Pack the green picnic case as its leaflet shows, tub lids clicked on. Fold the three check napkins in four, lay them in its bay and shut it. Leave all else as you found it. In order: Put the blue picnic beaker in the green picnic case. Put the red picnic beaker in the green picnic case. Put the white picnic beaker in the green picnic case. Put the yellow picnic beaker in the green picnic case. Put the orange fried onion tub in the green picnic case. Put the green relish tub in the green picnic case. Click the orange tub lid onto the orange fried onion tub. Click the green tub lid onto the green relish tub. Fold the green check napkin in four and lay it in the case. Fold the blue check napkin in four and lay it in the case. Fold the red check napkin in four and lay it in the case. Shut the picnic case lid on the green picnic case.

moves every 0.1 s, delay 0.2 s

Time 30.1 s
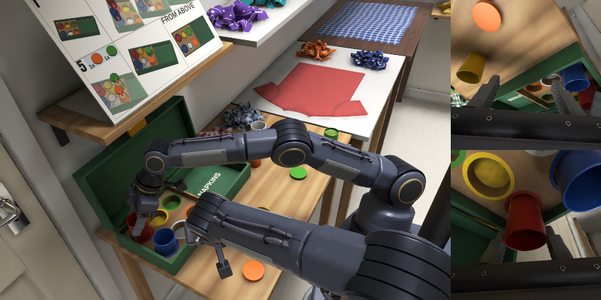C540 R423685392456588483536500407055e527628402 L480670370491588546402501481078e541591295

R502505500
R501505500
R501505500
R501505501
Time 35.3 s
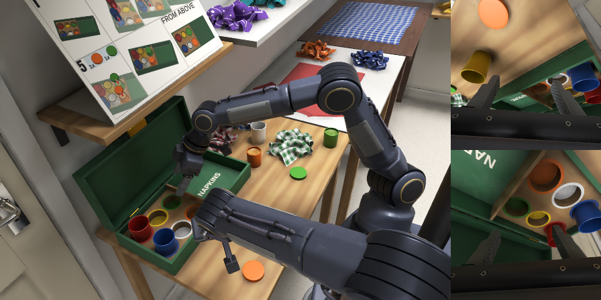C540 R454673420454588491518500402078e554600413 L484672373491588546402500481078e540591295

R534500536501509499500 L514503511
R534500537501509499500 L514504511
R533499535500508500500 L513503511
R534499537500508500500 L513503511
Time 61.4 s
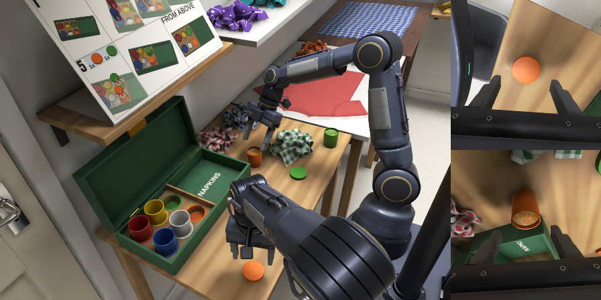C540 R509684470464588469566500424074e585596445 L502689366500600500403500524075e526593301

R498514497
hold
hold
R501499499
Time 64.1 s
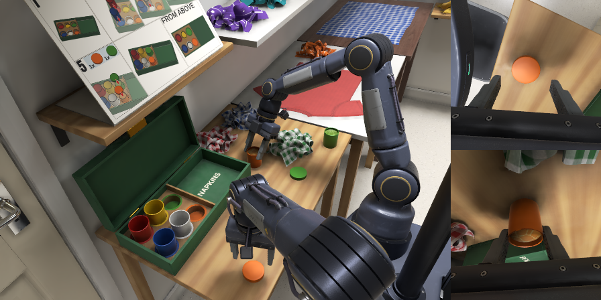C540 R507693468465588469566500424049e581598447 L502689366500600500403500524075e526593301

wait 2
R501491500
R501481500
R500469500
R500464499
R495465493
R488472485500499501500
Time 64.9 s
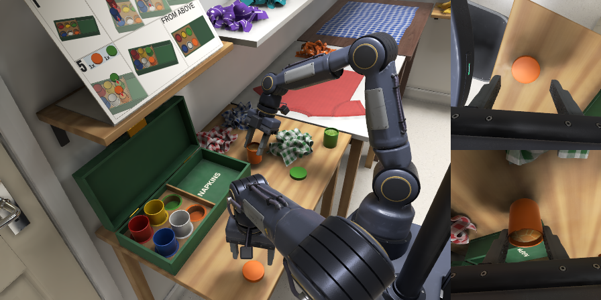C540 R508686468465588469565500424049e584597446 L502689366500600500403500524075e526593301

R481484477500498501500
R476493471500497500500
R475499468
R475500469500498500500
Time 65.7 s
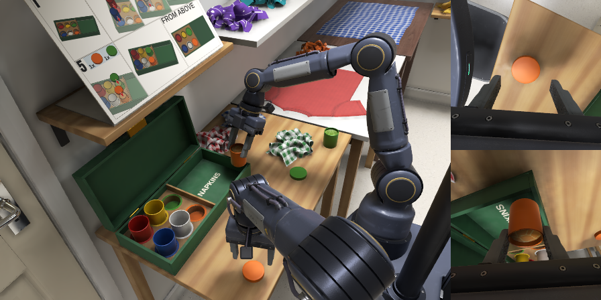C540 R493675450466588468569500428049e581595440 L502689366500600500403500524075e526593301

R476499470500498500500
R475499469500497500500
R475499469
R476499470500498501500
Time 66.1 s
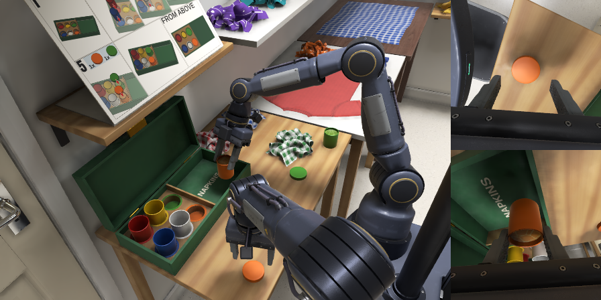C540 R483675437467588467571500430049e573596436 L502689366500600500403500524075e526593301

R475499469500498501500
R476499470500498500500
R475499469500498500500
R476500469500498501500
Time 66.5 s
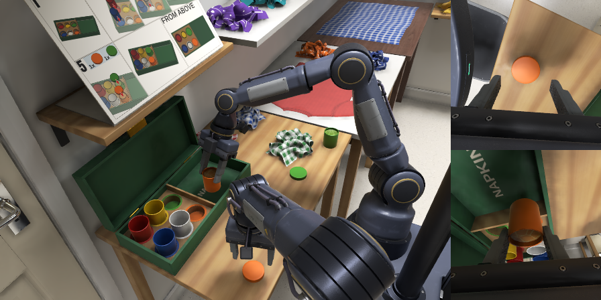C540 R473675423468588466573500432049e565598432 L502689366500600500403500524075e526593301

R480507475500498501500
R486513482
R492515491
R497512496
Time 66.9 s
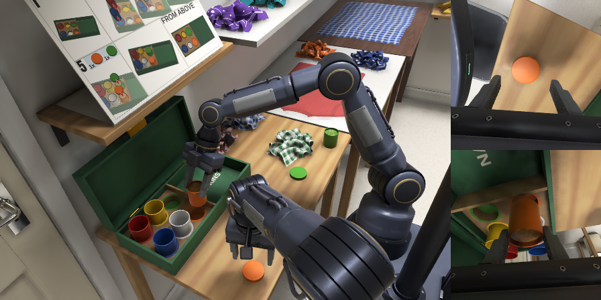C540 R463676411469588465575501434049e556601427 L502689366500600500403500524075e526593301

R500507499
R501502500
hold
hold
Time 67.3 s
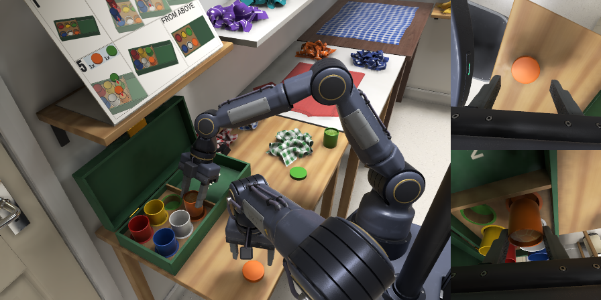C540 R461682408469588465576500435049e553603427 L502689366500600500403500524075e526593301

hold
hold
hold
R501499501
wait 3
R501500500
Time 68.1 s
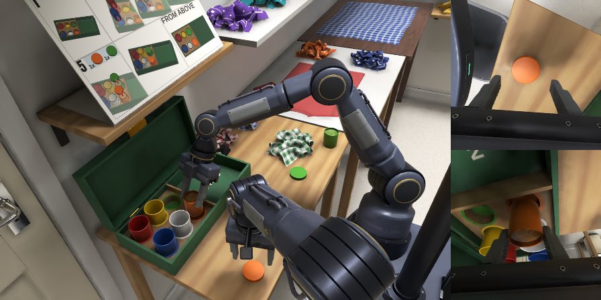C540 R461682409469588465576500434049e553603427 L502689366500600500403500524075e526593301

R502502500
R502504500
R501505500e497501497
R501506500
R501505499
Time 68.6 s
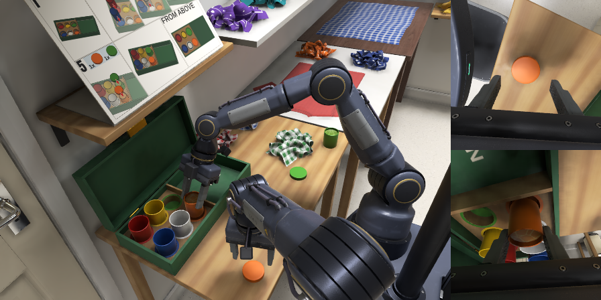C540 R461683409469588465576501434049e553603427 L502689366500600500403500524075e526593301

R501505500
R501505500
R501505500
R501505500
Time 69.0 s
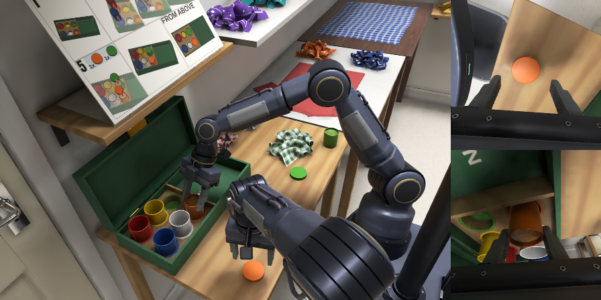C540 R461687409469588465576500434049e552604426 L502689366500600500403500524075e526593301

R501505500
R501505500
R501504500
R501505500
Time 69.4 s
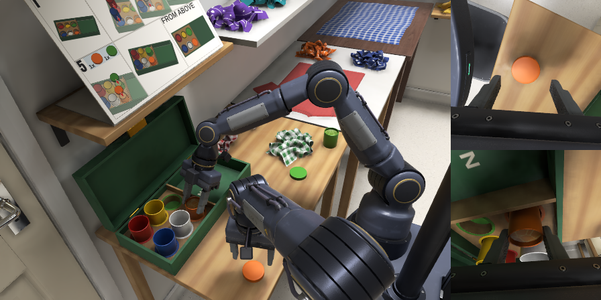C540 R461689409469588465576501434049e551605427 L502689366500600500403500524075e526593301

R501505500
R501505499
hold
R501499500
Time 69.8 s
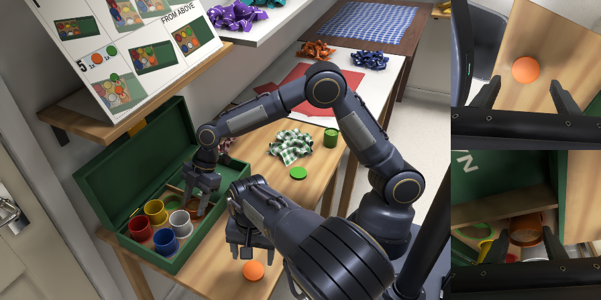C540 R461691409469588465576500434049e550605427 L502689366500600500403500524075e526593301

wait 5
R501499499500500500509
hold
hold
hold
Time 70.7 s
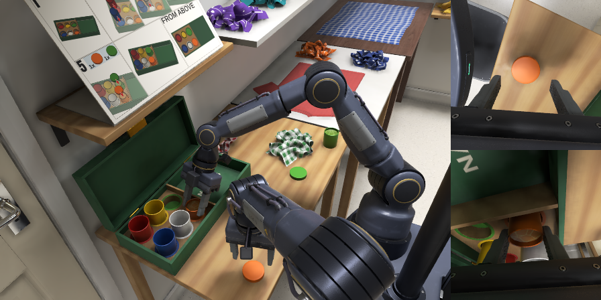C540 R461691409469588465576500434049e550605427 L502689366500600500403500524075e526593301

hold
hold
hold
hold
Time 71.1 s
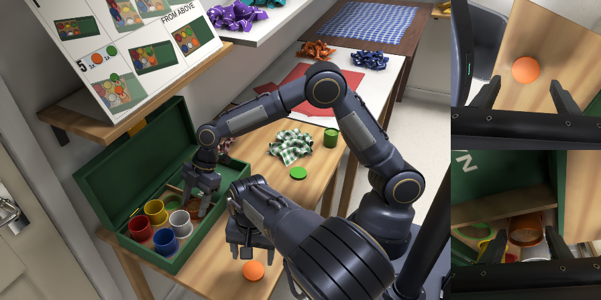C540 R461691408469588465576500434058e550605427 L502689366500600500403500524075e526593301

R502489501
R505478503
R511469508500501500500
R518468513500503500504
R527478520500507500500
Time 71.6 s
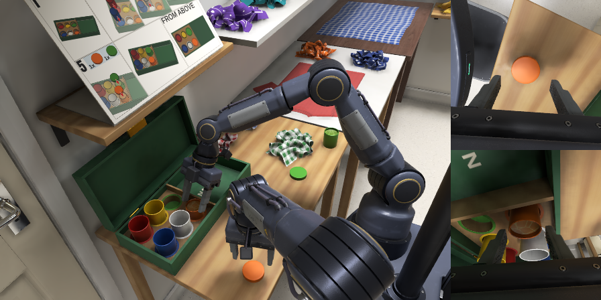C540 R462685409469588465575500434058e552604427 L502689366500600500403500524075e526593301

R534490525500510500506
R538498527500511500500
R539500528500511500508
R539500527500510500500
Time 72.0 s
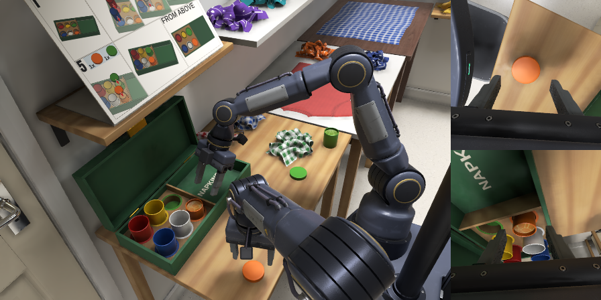C540 R473678418465588468568500427064e564597429 L502689366500600500403500524075e526593301

R539500527500510500503
R539499527500511499500
R539500527500511499500
R539500527500511500500
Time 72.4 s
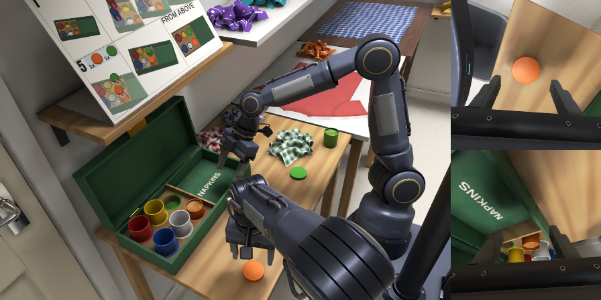C540 R489678430460588474556501417070e580593433 L502689366500600500403500524075e526593301

R540500527500511500500
R539500525500511499500
R540501524500511499503
R540502523500511500500
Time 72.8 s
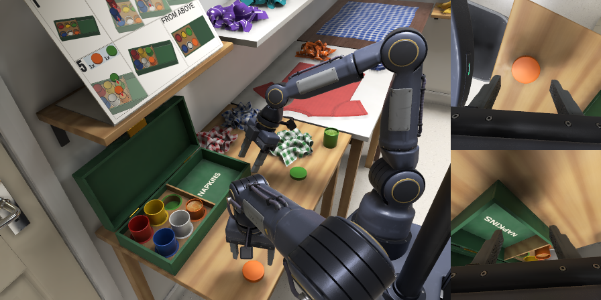C540 R504678442457588480542500409070e595591435 L502689366500600500403500524075e526593301

R541502523500511500500
R541502523500512500500
R541501523500512500500
R541502523500512499500
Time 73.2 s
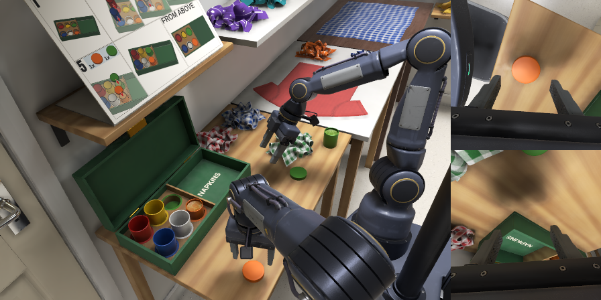C540 R523679454454588488524500403073e614592435 L502689366500600500403500524075e526593301

R541502523501511499500
R541502523501511499500e532509492
R541501523500511500500
R540501523500512500500
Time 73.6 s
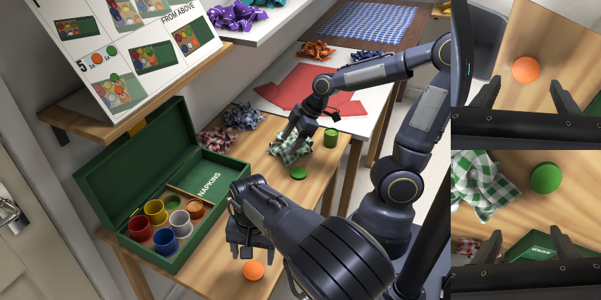C540 R539680465453588497508500400073e628595432 L502689366500600500403500524075e526593301

R542502524500512500500
R541502523500511499500
R542502523500512499500
R540501523500512500500
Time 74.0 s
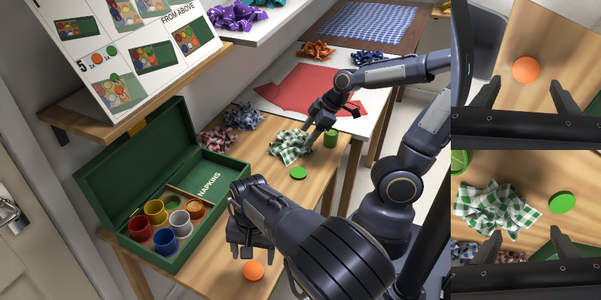C540 R556681476453588504491500400073e638598427 L502689366500600500403500524075e526593301

R541501523500512500500
R538501521500510500500
R533502518501509499500
R525501514501507499500
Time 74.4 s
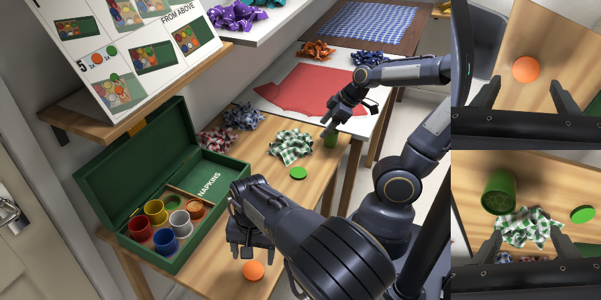C540 R572682486454588511475499403073e643599422 L502689366500600500403500524075e526593301

R517500510500505499500
R509500505
R503500501500501500500
hold
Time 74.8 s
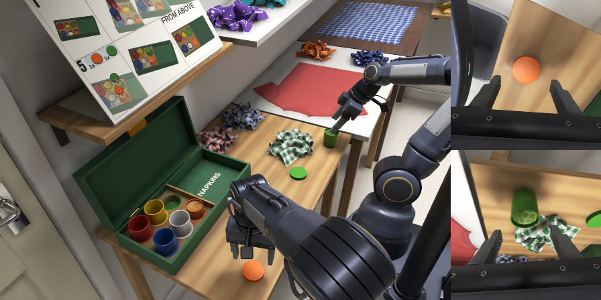C540 R580682490456588515468500405073e644600420 L502689366500600500403500524075e526593301

hold
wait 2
R499500499
hold
hold
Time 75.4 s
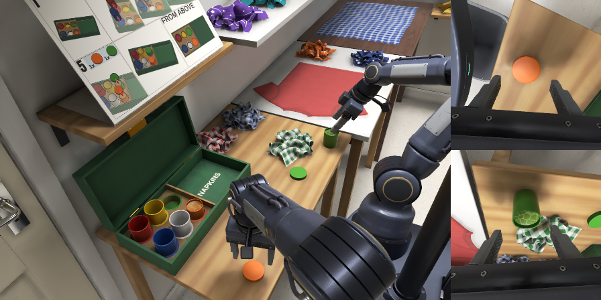C540 R580682490456588515468500405073e644600420 L502689366500600500403500524075e526593301

R500499499
hold
R500501499500500500497
R498510500500500500497
R495520501
R493525501
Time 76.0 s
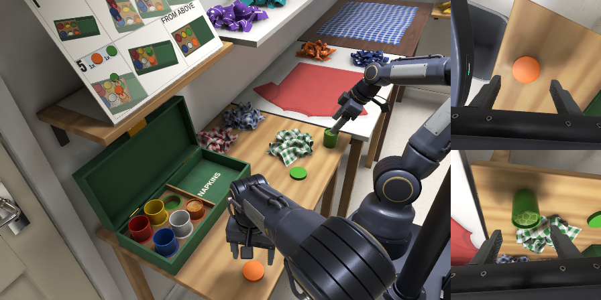C540 R579684490456588515468500405073e643599421 L502689366500600500403500524075e526593301

R494523501
R496515500
hold
hold
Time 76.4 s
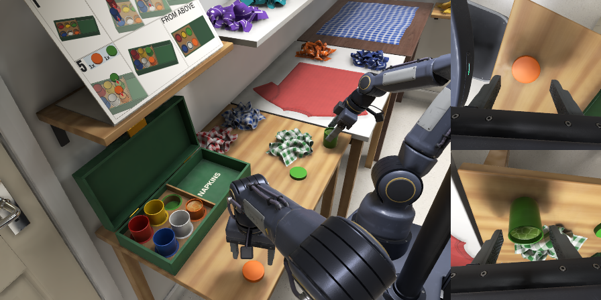C540 R577692491456588515468500405070e639598426 L502689366500600500403500524075e526593301

hold
hold
hold
R500499500500500500497
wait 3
R500499499500500500497
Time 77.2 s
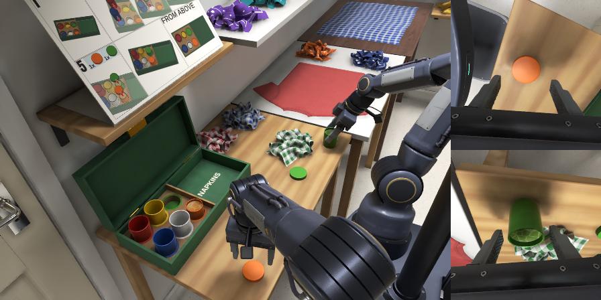C540 R577693491456588515468500405070e638598427 L502689366500600500403500524075e526593301

hold
R501500499500500500497
hold
R500499500500500500497
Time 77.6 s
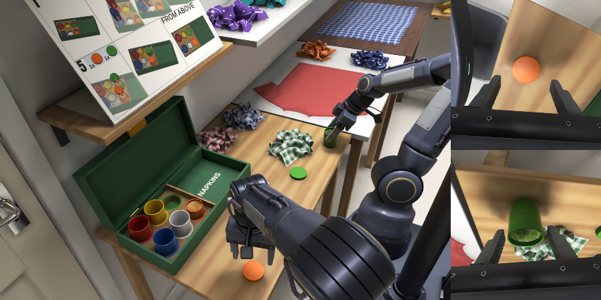C540 R577693491456588515468500405061e638598427 L502689366500600500403500524075e526593301

hold
R500499499501500500497
hold
R500500499500500500497
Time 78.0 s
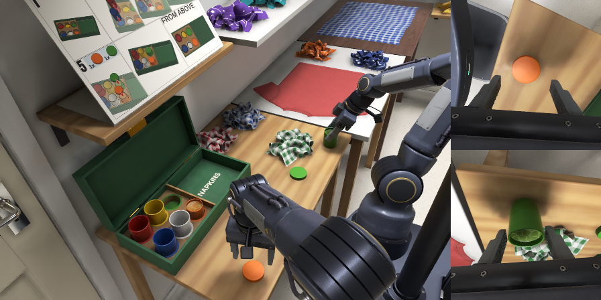C540 R577693491456588515468500405055e638598427 L502689366500600500403500524075e526593301

hold
R500499500500500500497
hold
R501499499500500500497
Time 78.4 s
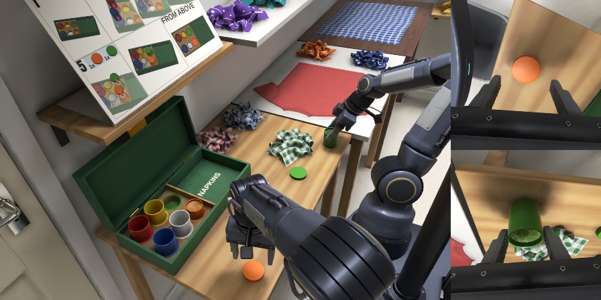C540 R577693491456588515468500405049e638598427 L502689366500600500403500524075e526593301

hold
hold
R500499500
hold
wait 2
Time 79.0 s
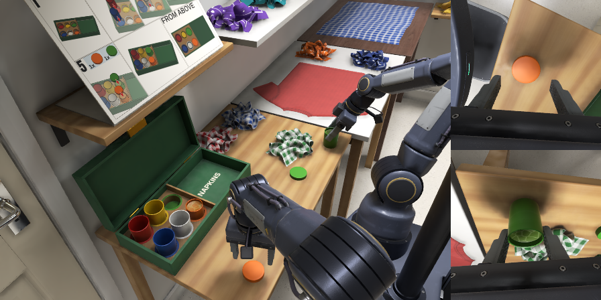C540 R577693491456588515468500405049e638598427 L502689366500600500403500524075e526593301

R499490499
R497479499
R496466500
R493461499
R484465495500498500500
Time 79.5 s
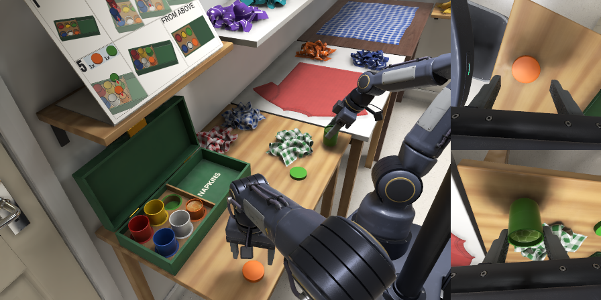C540 R576689491456588515468500405049e639598425 L502689366500600500403500524075e526593301

R474475490500495501500
R465487485500492501500
R460494482500491500500
R459498481500490500500
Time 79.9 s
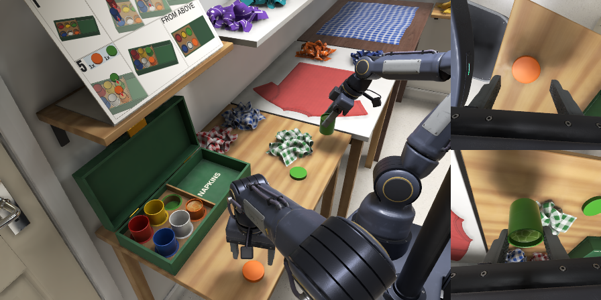C540 R570676489455588514471500404049e641598422 L502689366500600500403500524075e526593301

R460499481500490501500
R460499481500491501500
R460499481500491500500
R460499482500491500500
